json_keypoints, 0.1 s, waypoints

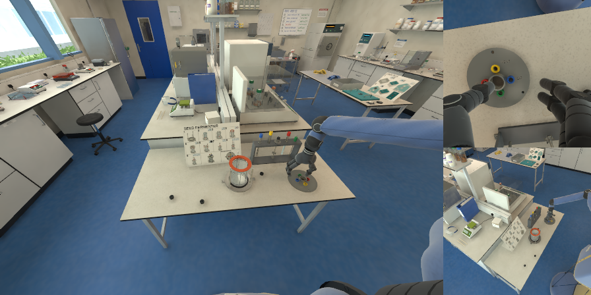R 698 -579 886, -1 0 -100, 22 98 0, 88, tips 0 -56 176, 15 54 178, -15 54 178. Base. Camera 140 -19 1629, 76 -9 -65, -12 -99 -1
{"arm": {"points": [699.4, -578.6, 1005.7, 686.5, -631.1, 885.9, 710.1, -526.1, 885.6], "thumb": [0.0, -56.2, 176.3], "index": [15.2, 54.1, 178.1], "middle": [-15.2, 53.9, 178.1]}, "base": [0.0, 0.0, 0.000]}

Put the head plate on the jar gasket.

{"arm": {"points": [693.7, -613.4, 991.1, 667.6, -661.0, 871.2, 719.1, -566.3, 870.9], "thumb": [0.0, -56.2, 176.2], "index": [15.2, 55.0, 178.1], "middle": [-15.2, 54.3, 178.1]}}
